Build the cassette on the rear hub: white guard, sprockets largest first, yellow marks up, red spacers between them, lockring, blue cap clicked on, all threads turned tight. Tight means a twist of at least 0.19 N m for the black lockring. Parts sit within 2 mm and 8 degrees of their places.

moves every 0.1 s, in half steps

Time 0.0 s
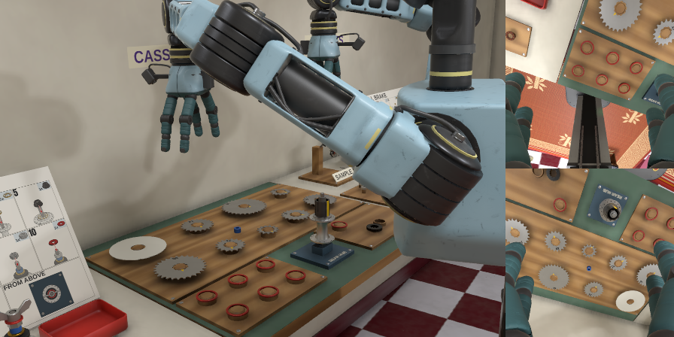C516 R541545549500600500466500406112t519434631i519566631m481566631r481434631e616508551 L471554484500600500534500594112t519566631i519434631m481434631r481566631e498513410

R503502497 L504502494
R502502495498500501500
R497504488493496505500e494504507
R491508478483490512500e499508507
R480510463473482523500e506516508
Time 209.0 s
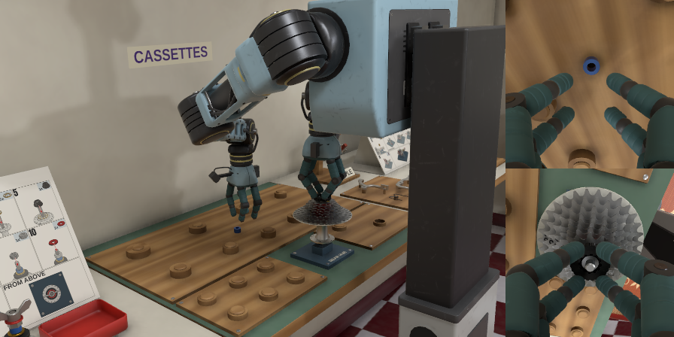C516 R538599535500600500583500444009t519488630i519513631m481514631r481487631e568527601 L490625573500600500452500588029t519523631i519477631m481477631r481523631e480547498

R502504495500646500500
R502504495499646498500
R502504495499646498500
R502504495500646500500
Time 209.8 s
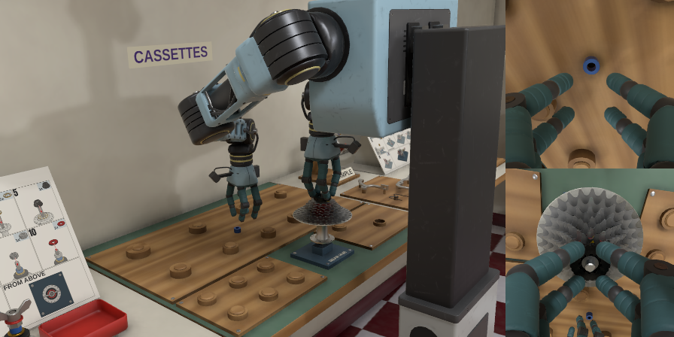C516 R538599535500600500436500423009t519488630i519513631m481513631r481487631e575541600 L490625573500600500452500588029t519523631i519477631m481477631r481523631e480547498

R500504496500646500500
R500504496500646500500
R500504496500646500500e527534491
R500504496500646500500
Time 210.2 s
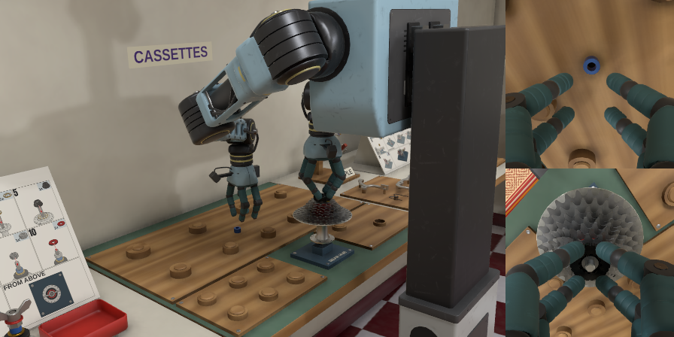C516 R538599535500600500400500496009t519488630i519513631m481513631r481487631e579548597 L490625573500600500452500588029t519523631i519477631m481477631r481523631e480547498

R500504496500646500500
R500504496500646500500
R500504496501646502500
R500504496501646502500e526536480
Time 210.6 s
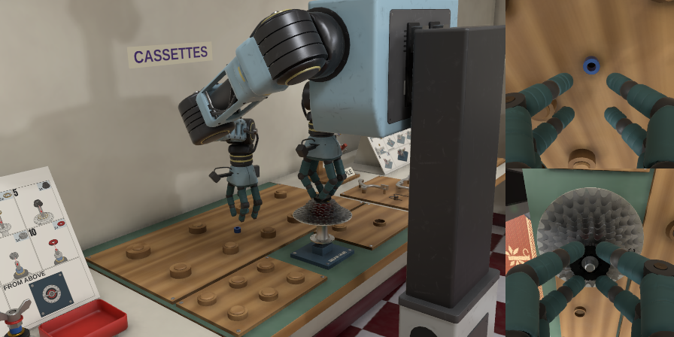C516 R538599534500600500430501571009t519488631i519513631m481513631r481487631e583555594 L490625573500600500452500588029t519523631i519477631m481477631r481523631e480547498

R501504497500646500500
R501504497500646500500
R501504497502638499500
R503504497502600499500
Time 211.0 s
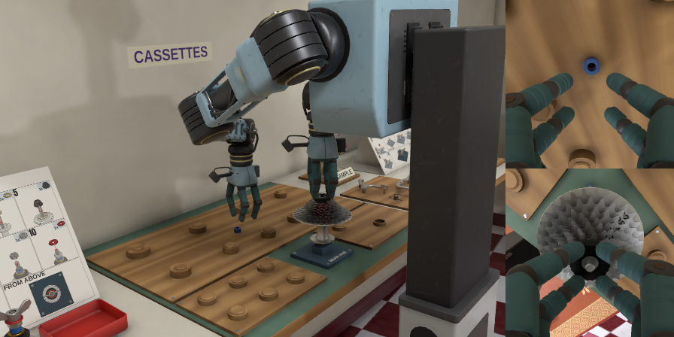C516 R538599534500600499504501600009t519488631i519513631m481513631r481487631e588562589 L490625573500600500452500588029t519523631i519477631m481477631r481523631e480547498

R503504497502556499500
hold
hold
hold
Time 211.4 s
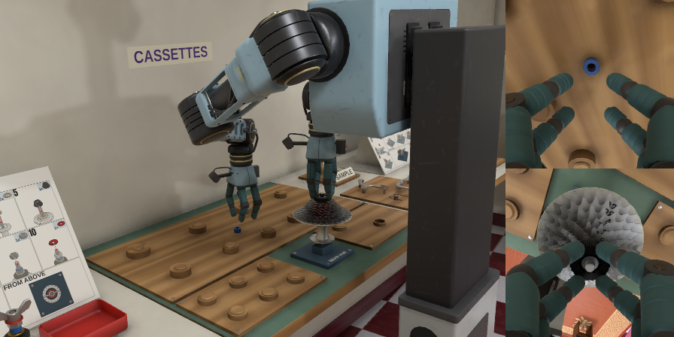C516 R538599534500600500529500596009t519488630i519513631m481513631r481487631e589565587 L490625573500600500452500588029t519523631i519477631m481477631r481523631e480547498

hold
Rt499506498i500490496m500490496r500511496
Rt499500499i500497498m500497498r500504498
Rt499494500i500504500m500504500r500495500
Rt499492500i500507500m500507500r500492500
Rt500491501i500508501m500508501r500491500
R500502496t500495501
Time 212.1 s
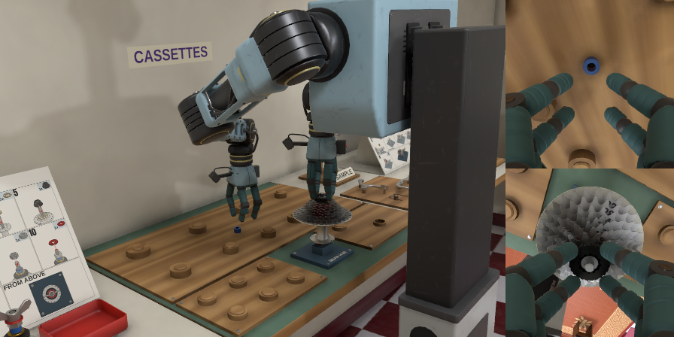C516 R538600535500600500529500596021t518481631i519518631m481519631r481481631e589565587 L490625573500600500452500588029t519523631i519477631m481477631r481523631e480547498

Rt500499500m500502500r500498500
Ri500501500
R501502497500490500500t500501500e495486513
R501504497500476500500e492482517
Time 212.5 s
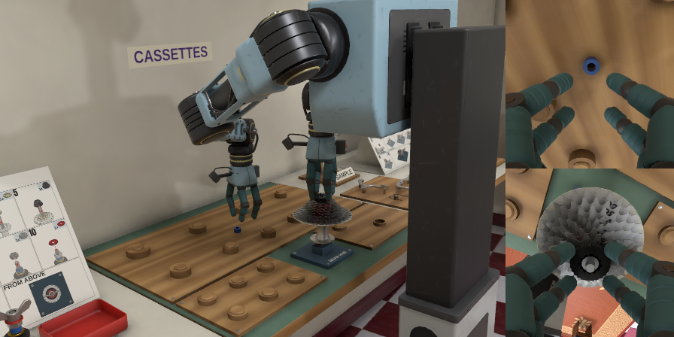C516 R538600534500600500528500596025t518479631i519521631m481520631r481479631e589564587 L490625573500600500452500588029t519523631i519477631m481477631r481523631e480547498

R503504497500446500500
R503504497500412500500
R501502497500382500500
R501502497500366500500e474452535
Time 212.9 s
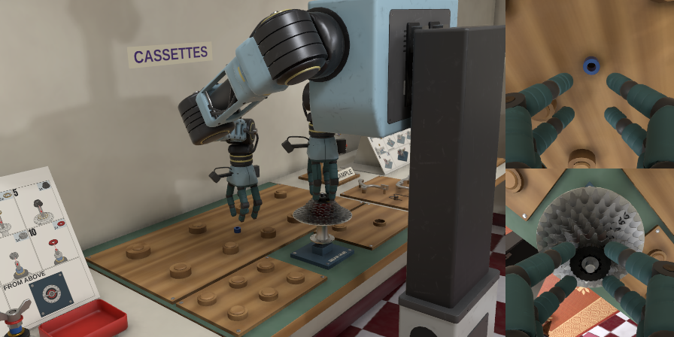C516 R538600534500600500486500599025t518480631i519521631m481520631r481479631e587561590 L490625573500600500452500588029t519523631i519477631m481477631r481523631e480547498

R501502497500360500500
R501502497500358500500
R503502497500358500500
R501500497500358500500
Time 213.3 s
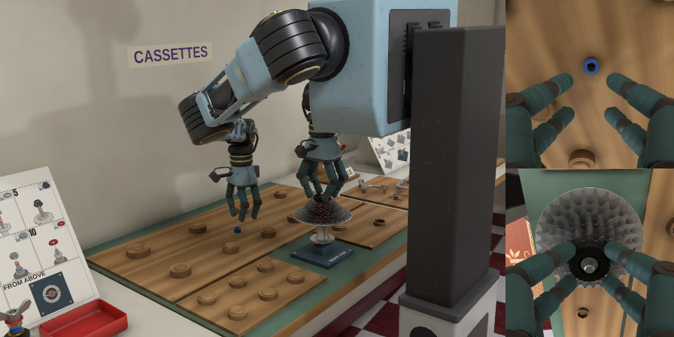C516 R538600535500600500419500558025t518480631i519521631m481520631r481479631e582554595 L490625573500600500452500588029t519523631i519477631m481477631r481523631e480547498

R502500495500358500500e476450525
R500502496500358500500
R501502497500358500500
R501502497499358498500
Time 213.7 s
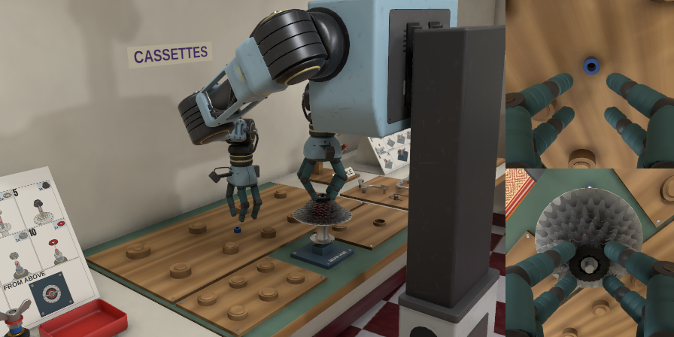C516 R538600534499600500402499481025t518480631i519521631m481520631r481479631e578547598 L490625573500600500452500588029t519523631i519477631m481477631r481523631e480547498

R503502497500358500500
R503502497500358500500
R503502497502358499500e480454513
R501502497502358499500
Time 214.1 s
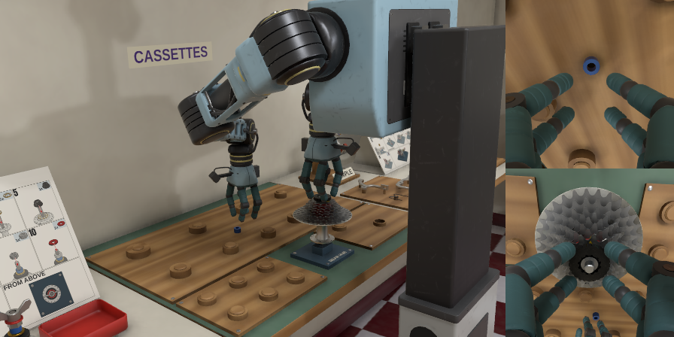C516 R538600534499600500446499416025t518480631i519521631m481520631r481479631e575540600 L490625573500600500452500588029t519523631i519477631m481477631r481523631e480547498

R500502496502358499500
R500502496500358500500
R503502497500358500500
R503502497500358500500
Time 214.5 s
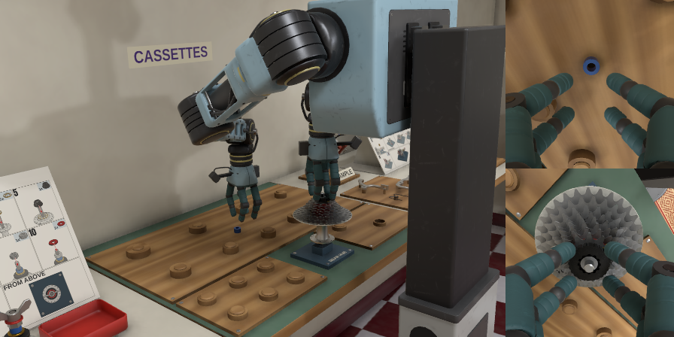C516 R538600534500600500524500403025t518480631i519521631m481520631r481479631e571534601 L490625573500600500452500588029t519523631i519477631m481477631r481523631e480547498

R503500497502358499500e483452505
R503502497502358499500
R501502497502358499500
R500502496500358500500
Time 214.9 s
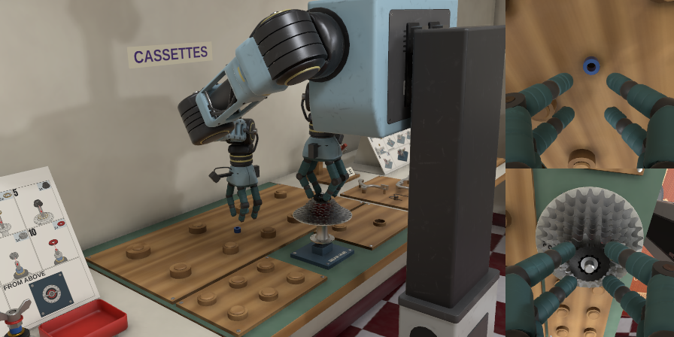C516 R538600535500600500587500451025t518480631i519521631m481520631r481479631e567527601 L490625573500600500452500588029t519523631i519477631m481477631r481523631e480547498

R500502496500358500500
R503502497500358500500
R503502497500358500500
R503502497500358500500
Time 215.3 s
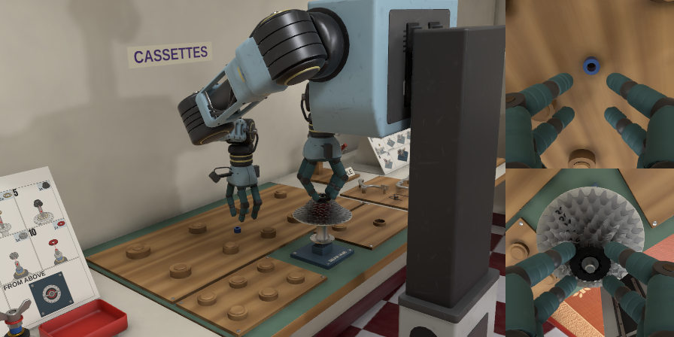C516 R538600535500600500596500529025t518480631i519521631m481520631r481479631e564520600 L490625573500600500452500588029t519523631i519477631m481477631r481523631e480547498

R503500497500382500500
R503502497500424500500
hold
hold
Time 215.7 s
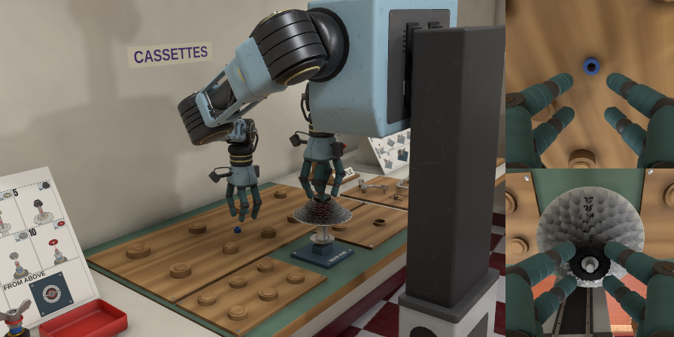C516 R538600534500600500568500573025t518480631i519521631m481520631r481479631e563516599 L490625573500600500452500588029t519523631i519477631m481477631r481523631e480547498

Rt500505500i500490500m500491500r500510500
hold
Rt500505500i500495500m500496500r500504500
Rt500501500i500498499
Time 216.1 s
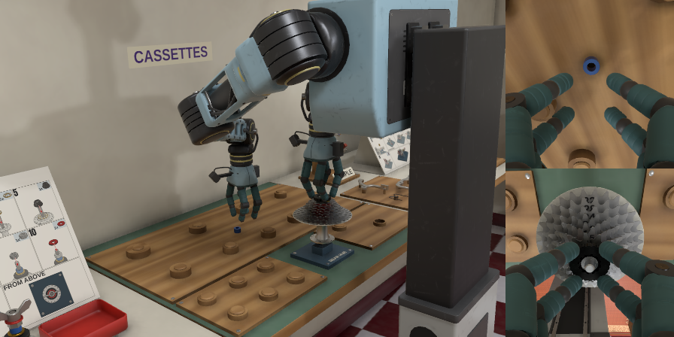C516 R538600535500600499567500574016t518484631i519516632m481515631r481484631e563516599 L490625573500600500452500588029t519523631i519477631m481477631r481523631e480547498

Rt500504498i500493497m500495498r500506497
Rt500504498i500491496m500493497r500508497
R500502496502524499500t500506498i500490497m500492497r500509497
R500502496502568499500i500491497m500492497r500508497
R500504496502610499500t500505499i500490497m500491497r500509497
